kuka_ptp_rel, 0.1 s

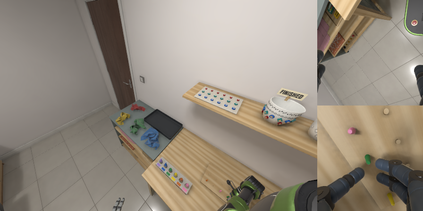R joints 62 8 66 2 -108 3, 248 -535 843, 4 -8 -100, 42 -90 9, 16, tips 0 -17 145, 12 16 147, -12 16 147. L joints -6 -56 137 0 -92 1, 166 211 1012, 48 -5 -88, -87 8 -48, 126, tips 0 75 145, 12 -74 147, -12 -74 147. Torso joints 829. Base. Camera 115 -4 1845, 76 -3 -65, -4 -100 0

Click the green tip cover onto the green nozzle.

R: PTP_REL {A1 0.01, A2 0.52, A3 -1.80, A4 -0.02, A5 1.28, A6 -0.05}
